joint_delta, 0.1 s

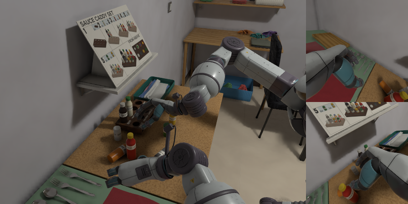R joints 148 29 -107 117 -141 79 -14, 823 48 156, 61 54 -58, 66 -75 0, 63, tips 21 17 153, 29 100 155, 6 100 154. L joints 115 77 -63 126 51 -72 118, 754 346 180, 54 -46 -70, -64 -77 0, 61, tips 21 -17 154, 30 -98 155, 6 -98 154. Torso joints 256. Base. Camera 487 792 768, 30 -79 -53, -94 -35 0

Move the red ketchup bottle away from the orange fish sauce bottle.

R485499498523465500523501t500500500i500500500m500500500 L500500500500500499500500t500500500i500500500m500500500 B500500500
